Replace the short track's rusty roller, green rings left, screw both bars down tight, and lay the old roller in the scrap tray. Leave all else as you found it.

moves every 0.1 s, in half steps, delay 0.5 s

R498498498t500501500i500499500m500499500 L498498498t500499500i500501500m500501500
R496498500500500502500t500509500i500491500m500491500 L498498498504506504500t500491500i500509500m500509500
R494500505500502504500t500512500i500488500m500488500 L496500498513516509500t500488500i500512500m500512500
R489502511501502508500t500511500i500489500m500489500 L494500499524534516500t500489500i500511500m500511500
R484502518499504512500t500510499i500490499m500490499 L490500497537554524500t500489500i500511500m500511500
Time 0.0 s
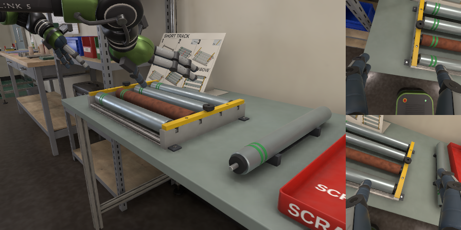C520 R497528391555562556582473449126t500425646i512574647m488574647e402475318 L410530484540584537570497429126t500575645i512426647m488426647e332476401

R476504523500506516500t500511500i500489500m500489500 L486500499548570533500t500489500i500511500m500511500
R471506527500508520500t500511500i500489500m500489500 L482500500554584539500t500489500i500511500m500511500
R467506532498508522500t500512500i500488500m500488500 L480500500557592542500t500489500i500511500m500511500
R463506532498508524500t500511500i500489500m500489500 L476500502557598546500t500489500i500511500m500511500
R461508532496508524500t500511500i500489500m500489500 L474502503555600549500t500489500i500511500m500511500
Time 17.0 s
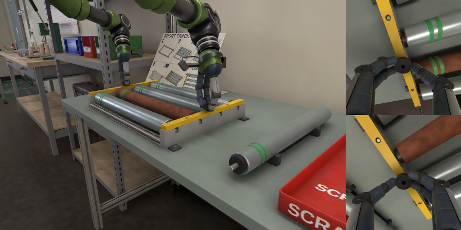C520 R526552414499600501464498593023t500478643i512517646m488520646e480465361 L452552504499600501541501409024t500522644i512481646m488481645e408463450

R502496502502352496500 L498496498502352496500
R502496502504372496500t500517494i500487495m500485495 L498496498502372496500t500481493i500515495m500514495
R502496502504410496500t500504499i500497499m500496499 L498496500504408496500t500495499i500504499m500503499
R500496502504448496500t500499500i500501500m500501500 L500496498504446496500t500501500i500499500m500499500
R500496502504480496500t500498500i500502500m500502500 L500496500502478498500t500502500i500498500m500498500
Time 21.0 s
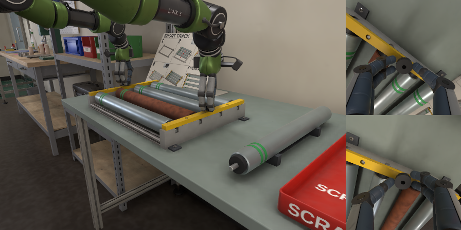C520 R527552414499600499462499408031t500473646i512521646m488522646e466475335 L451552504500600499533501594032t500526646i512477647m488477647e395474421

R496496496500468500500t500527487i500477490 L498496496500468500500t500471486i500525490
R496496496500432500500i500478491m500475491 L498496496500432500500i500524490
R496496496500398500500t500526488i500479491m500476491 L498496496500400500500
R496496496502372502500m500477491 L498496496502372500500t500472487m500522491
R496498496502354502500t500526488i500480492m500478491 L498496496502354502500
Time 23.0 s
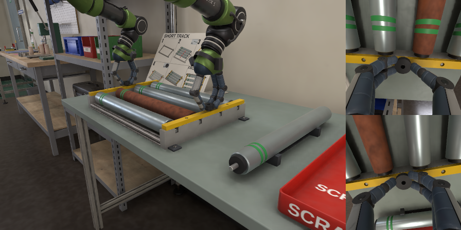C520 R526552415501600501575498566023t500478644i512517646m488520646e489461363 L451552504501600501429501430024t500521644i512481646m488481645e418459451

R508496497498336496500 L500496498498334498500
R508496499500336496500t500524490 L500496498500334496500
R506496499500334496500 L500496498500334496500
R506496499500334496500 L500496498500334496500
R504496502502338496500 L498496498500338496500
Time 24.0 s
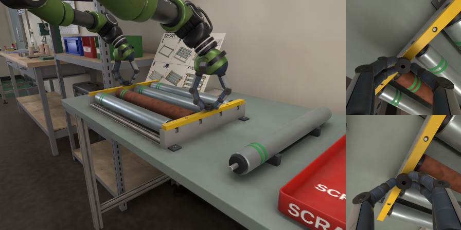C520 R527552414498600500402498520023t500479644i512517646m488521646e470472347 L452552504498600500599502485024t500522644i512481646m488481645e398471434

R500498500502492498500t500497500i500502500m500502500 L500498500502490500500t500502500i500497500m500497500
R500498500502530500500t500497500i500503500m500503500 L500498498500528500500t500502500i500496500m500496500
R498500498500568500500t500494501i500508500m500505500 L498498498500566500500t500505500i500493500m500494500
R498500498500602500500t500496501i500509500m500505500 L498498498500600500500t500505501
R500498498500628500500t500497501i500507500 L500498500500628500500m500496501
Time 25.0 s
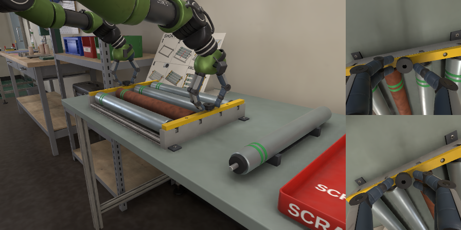C520 R527552414499600500403499475039t500471645i512528647m488528646e465474338 L451551504499600500595501531039t500529645i512473646m488473646e394474424

R499496494496664500500 L500494496496662500500
R499496494496664502500 L500494496496664500500
R499496494496662502500 L499494494496664502500
R497496494498662502500 L497494494498664502500
R497496494498662504500 L497494494498662504500
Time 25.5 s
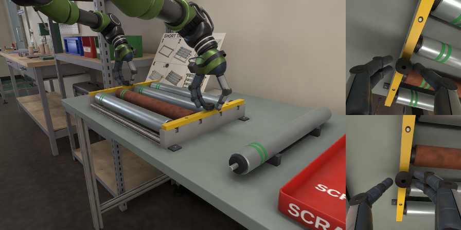C520 R527552415500600502431499572041t500470645i512529647m488529647e473470353 L451552504499600501573501432041t500530645i512471647m488471647e401469440

R495496492498664504500 L497496494500662504500
R497496494500664504500 L497496494500664504500
R497496494500664504500 L496496496500664504500
R496496496502664504500 L496496498502664504500
R496498496502664504500 L496496498502664504500
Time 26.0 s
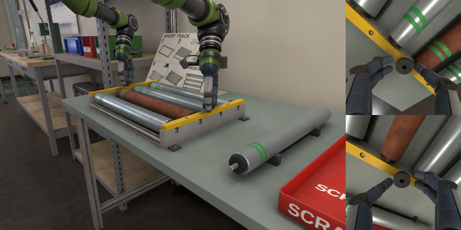C520 R527552415502600501533499594041t500470645i512529647m488529647e485462365 L452552504501600501472501404041t500530645i512471647m488471647e413460454

R496498498504664502500 L496496498502664504500
R496498498504664502500 L496496498504664504500
R496496500504664502500 L496496498504664502500
R496496498504664502500 L496496500504664502500
R496496500504664500500 L496496500504664500500
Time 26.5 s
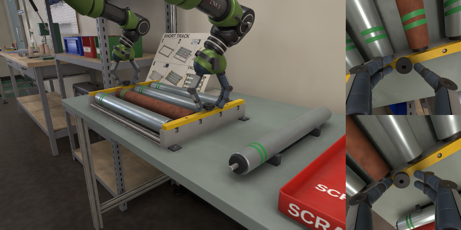C520 R527552414502600499600498501041t500470645i512529647m488529647e488465357 L452552504502600499400502493041t500530645i512471647m488471647e416463444

R498496500504662498500t500504500i500495500m500495500 L498496502506662499500t500495500i500506500m500505500
R498496502506650497500 L498496502506650497500
R500496502506636495500t500504500i500495500m500495500 L500496502506638497500t500495500i500506500m500506500
R500496504506610495500t500499500i500495500m500495500 L500496504506610495500t500500499i500505500m500506500
R502496504506572495500i500495500m500495500 L500496504506572495500t500496499i500503499m500502499
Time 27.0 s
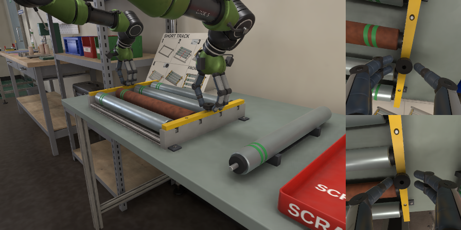C520 R527552414500600498555498417041t500470645i512529647m488529647e478471344 L452551504500600498440502580041t500530645i512471647m488471647e407470431

Rt500507499i500495499m500495499 Lt500486496i500510497m500509497
Rt500521493i500487495m500487495 Lt500473490i500519493m500518493
Rt500532486i500479491m500478491 Lt500466483i500526488m500526489
Rt500529485i500478490m500475489 Lt500469484i500525489m500524490
Rt500527487i500478491 Lt500471486i500524490
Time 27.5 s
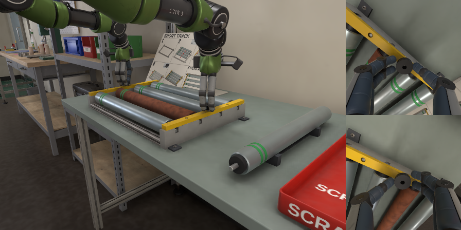C520 R527551414499600498466498406033t500472645i512523647m488523646e466475335 L451551504499600498529502596031t500527645i512478647m488478647e396474422

R496496498500484500500m500474489 L500496496502484500500t500473488i500523491m500522491
R496498498500450500500t500527487m500473489 L498496496500450500500t500474488i500522491
R496498498500414500500 L498496496500416500500m500521492
R496498496500384502500 L498498496500384500500
R496498496502360502500 L498498496502360502500
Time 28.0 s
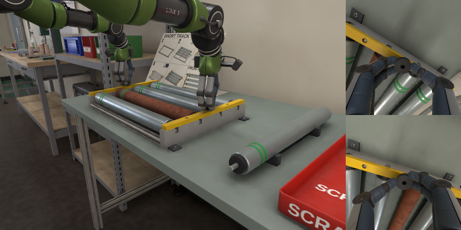C520 R527551414500600500456500410023t500480643i512518645m488521646e465475334 L452551504500600500539500592024t500521644i512481646m488480646e394475421

R496498496502346502500t500527488i500480492m500475490 L498496498502346502500t500474489i500521492
R496498496504338502500 L498496498504338502500m500520493
R498496496502336504500 L498496498502336504500
R497496494502336504500 L500496498502334504500t500475489i500520492
R497498494500336504500i500482493m500477491 L500496498500336504500
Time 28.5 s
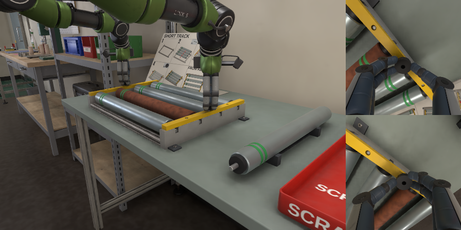C520 R527552415500600498499498400022t500479643i512517645m488521646e468474336 L451552504501600498495502600024t500522644i512481646m488481646e397474422

R497498494498336504500 L500496498500336504500
R499498492498336504500t500526488i500483493m500478491 L498496498498336504500
R501496492496336504500 L498496498498336504500
R501496492496336502500 L498496498496336502500t500476490m500519493
R503496492496336502500t500526489i500484493m500479491 L500496498496336502500
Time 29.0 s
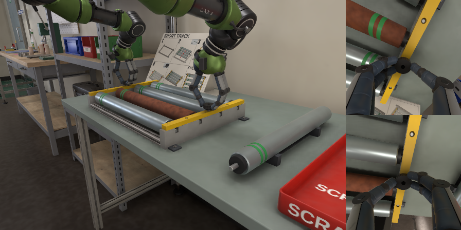C520 R527551415502600500588498452023t500478644i512516645m488520646e481470348 L451551504502600500409502542024t500522644i512481646m488481646e409469434

R503496492496336500500i500483493 L500496498496336502500
R505496491496336500500 L500496498498334502500
R507498493496336498500m500478491 L500496498498334500500
R507498493498336498500 L500496498498334500500
R508496495498334498500 L500496498498336498500
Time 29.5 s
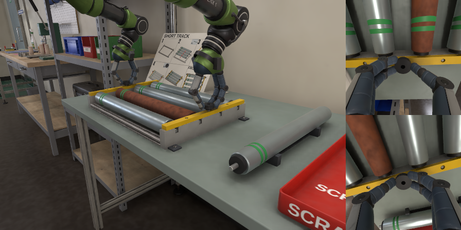C520 R526551415501600501582498557023t500478644i512516645m488520646e489461362 L451551504501600501421501438024t500522644i512481646m488481646e418460450

R508496497498334498500 L500496498498336498500
R508496497498334496500 L500496498498336498500
R508496499500336496500 L500496498500334496500i500519493m500518493
R506496499500336496500 L500496498500334496500
R506496501502336496500 L498496498500334496500
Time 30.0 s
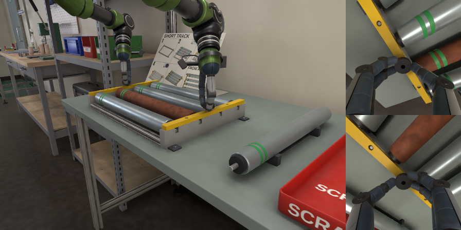C520 R526551414499600502486498599023t500478644i512517645m488520646e482463364 L452551504499600501520501402024t500522644i512481646m488481646e410462452

R504496502502342496500 L498498498500342496500
R504496502502352496500 L498498498502352496500
R502496502504370496500t500516494i500489496m500485495 L500496498504372496500t500484495i500513496m500512496
R502496502504408496500t500504499i500497499m500496499 L500496498504408496500t500496499i500503499m500503499
R502496502504448496500t500499500i500501500m500501500 L500498498504446498500t500501500i500499500m500499500
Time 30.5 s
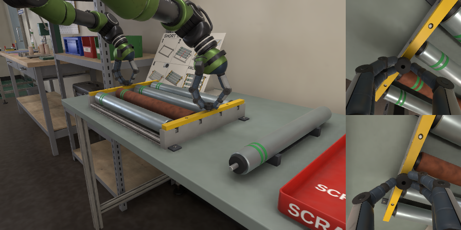C520 R526551414498600500405498531023t500478644i512517645m488520646e471472349 L452551504498600500597502474024t500522644i512481646m488481646e399471436

R500498502504480498500t500498500i500502500m500502500 L500498498502478498500t500502500i500498500m500498500
R500498502502508498500t500497500i500502500m500503500 L500498498502508500500t500503500i500497500m500497500
R498500500502548500500t500495500i500506500m500505500 L500498498500548500500t500504500i500493500m500494500
R498500498500584500500t500494501i500509500m500506500 L498500498500584500500t500506500i500492500m500493500
R500500498500616500500t500496501i500510500m500504500 L498500500500614500500t500504500i500494500
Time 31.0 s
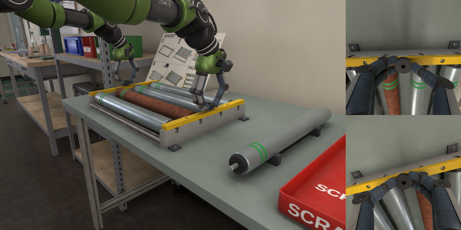C520 R527551414499600499415499447025t500478644i512518646m488521646e465475336 L452551504500600499582500557026t500523645i512480646m488480646e394474423

R500498500500636498500i500505500 L500498500500634498500t500501500
R502498500500648498500 L502496500500648498500
R502496498498654496500 L502496500500654496500
R502496498498656498500 L502494500498656496500
R502496496498658498500 L502496498498656498500
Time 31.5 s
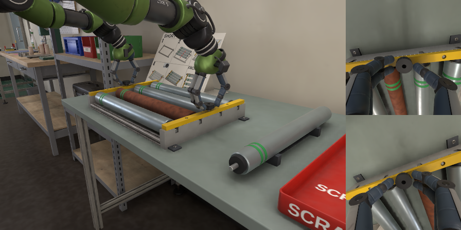C520 R527551414499600500406499466038t500471644i512526646m488528647e465475337 L451551504499600500592501538039t500529645i512473646m488473646e394474423

R502496496498658500500 L502494498498656500500
R501496494496656500500 L500496496498656500500t500501500
R499496494496656502500 L500494496496656502500
R499496494496656502500m500498500 L497494494496656502500t500499500i500501500m500501500
R497496494498656502500t500504500i500491500m500495500 L497494494498656504500t500491500i500505500m500504500
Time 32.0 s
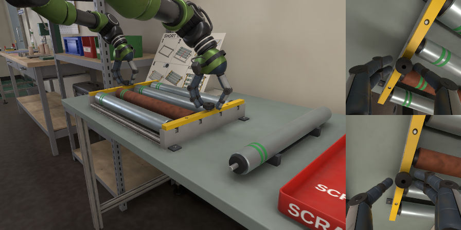C520 R527551415499600502421499561041t500470645i512530646m488529647e471471350 L451551504500600501582501443041t500530645i512471646m488471646e400470438

R497496492498656504500i500490500 L497494494498656504500
R495496492498622504500i500496500m500495500 L497494494498624504500t500496500i500505500m500504500
R495496492498576504500t500499500i500496500m500495500 Lt500502500i500505500m500504500
R498496496t500504499i500497499m500497499 L498496498500536502500i500505500m500504500
R498496498500514502500t500516495i500488496m500489496 Lm500504500
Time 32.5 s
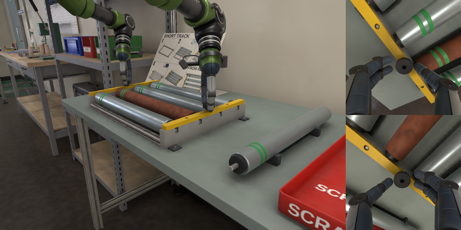C520 R527551415501600501515499599041t500470645i512530646m488528647e483463364 L452551504501600501490501400041t500530645i512471646m488472646e411461452

Rt500528488i500479492m500480492 Lt500495499i500502499m500502500
Rt500526488i500478491m500481492 Lt500482495i500511497m500510497
Rt500521491i500481493m500485494 Lt500471488i500520492m500519493
Rt500524490i500479492m500482494 Lt500468484i500525489m500524490
Rt500526488i500477491m500481493 L498496498t500471486i500524490m500522491
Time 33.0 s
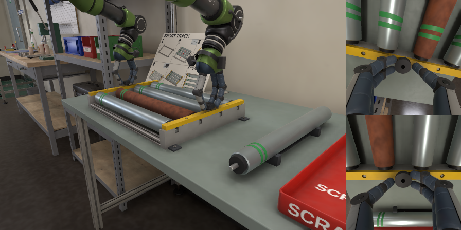C520 R527551414500600500571500570029t500475645i512521646m488521646e489460365 L452551504500600500433500426031t500526645i512479646m488477646e417458453

Lt500474488i500523491m500521492
R500494500m500481492 Lt500480492i500518493m500516494
Rt500529486i500475490m500479491 Lt500482493i500516494m500514495
Ri500475489 Lt500482494i500516495
hold
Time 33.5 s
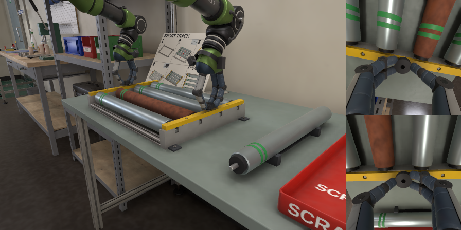C520 R527551414500600500572500569023t500478643i512520645m488518645e489460365 L451551504500600500432500427023t500521644i512480646m488480646e417458453

hold
R500494500500452500500 L500496498500452500500t500483494i500515495m500513496
R502494500500404500500 L500496498500404500500m500512496
R500494500500364500500 L500496498500364500500t500484494i500513495
R500494500500348500500 L498496498500350500500t500482494i500515495m500513496
R500494500500342500500 L498496498498344500500t500480492i500516494m500515495
R500494500498340498500 L498496498498342498500t500478491i500518493m500516494
R500494498498340498500 L498496498498340498500i500517493
R500494498498340496500 L498496498500340498500t500479492i500516494m500515495
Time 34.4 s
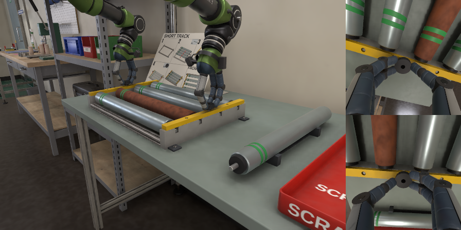C520 R527551414500600500558500582023t500478643i512519646m488518645e488460365 L452551504500600500447500415024t500522645i512481646m488480646e416458454

R500494498498340496500 L498496498500340498500t500480492m500514495
R500494496500340496500 L498496498500340498500
R502494496500342496500t500528487 L498496498502340496500
R502494496500344498500 L498496498502340498500
R502492496502352496500 L498494498504348498500
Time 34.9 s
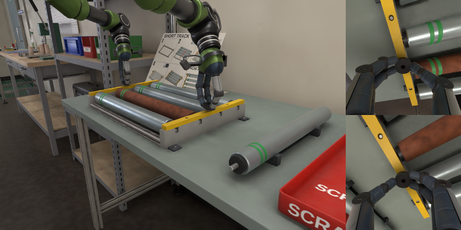C520 R527551415499600501449498586023t500478643i512519646m488518645e476468357 L452551504499600500555501417024t500522645i512481646m488481646e404467445

R502490496502360496500 L500492498504358498500
R502492496504388496500 L500492498504388496500
R502494498504430496500 L502494498504430496500
L502494500
Rt500525489i500477490m500482492 Lt500482494i500514495m500512496
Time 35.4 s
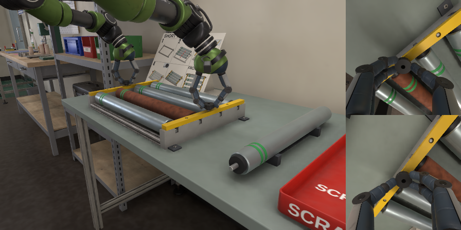C520 R527551415498600500400498506023t500479643i512520646m488518645e468473343 L452551504498600499600502499024t500522645i512481646m488481646e396473430

R500498498500496500500t500519493i500482493m500486495 L500498498502496500500t500486495i500511496m500509497
Rt500518493i500483493m500487495
Lm500510497
Rt500519493 Lt500485495i500513496m500511496
R497492492500504500500 L494490499500504500500m500512496
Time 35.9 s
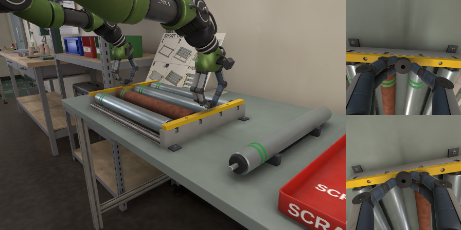C520 R527550415500600500419500441023t500479643i512519646m488518645e464475335 L451550504501600499578500563024t500522644i512481646m488481646e393474422

R496476484500510500500 L486476499500510500500
R494472458500518500500 L458472502500520500500
R489480417500526500500 L418480504500532500500
R487504391500532500500 L392504505500538500500
R487532389500536500500t500521492i500480492m500484494 L392530505500542500500
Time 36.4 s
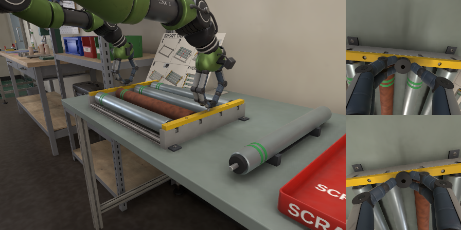C520 R527550415500600500420500440023t500478644i512520646m488518645e464475335 L452550504501600500576500564024t500522644i512481646m488480646e393475421

R489562415500532500500t500524490i500478491m500482493 L418560504500538500500
R495592450500526500500t500525489i500476490m500481492 L452592503500532500500
R498602478500516500500i500477490 L480602502500522500500
R499592494 L494592501
R500566498500504500500t500528487i500475489m500479491 L496564500t500482493i500516494m500514495
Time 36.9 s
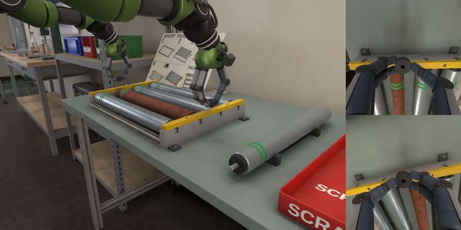C520 R526547405500600500413500450023t500478644i512520646m488518645e459476328 L442547505500600500585500553024t500522644i512480646m488480646e390475419

R498536496 L496534496t500480492i500518493m500516494
Rt500527487 Lt500479492
L498502496t500485495i500514495m500512496
Lt500486495
hold
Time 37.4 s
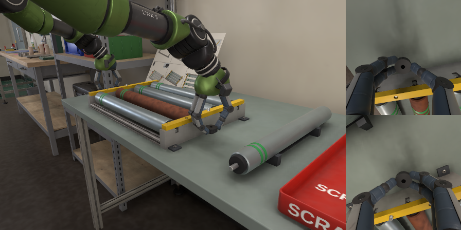C520 R525563394500600500406500465023t500479643i512520646m488518645e458476326 L432563506501600499594500535024t500522644i512480646m488480646e390474424

hold
hold
hold
R498500498
R498502498
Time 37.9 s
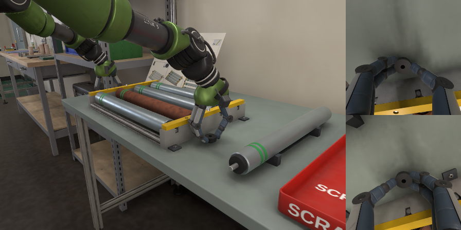C520 R525567394500600500406500466023t500479643i512520646m488518645e459476327 L431567505501600500594500534024t500522644i512480646m488480646e391474425

R500502498
hold
hold
hold
hold
